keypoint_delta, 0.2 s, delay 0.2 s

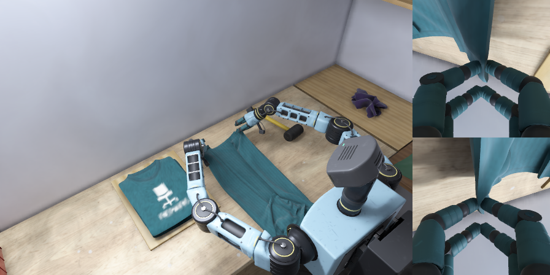R 112 1079 1147, -63 75 19, -66 -40 -64, 0, tips 18 -9 130, 19 7 129, -19 5 128, -19 -7 129. L -84 1078 1007, 6 74 67, -84 40 -37, 0, tips 19 9 129, 19 -6 127, -19 -5 127, -19 5 127. Base. Camera 2049, -3 71 71, 100 5 0

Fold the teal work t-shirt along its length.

R502497502495495501495495501t500508497i500489495m500489495r500512495 L498496500502498504502497503t500482490i500525484m500524485r500476485 B500500500
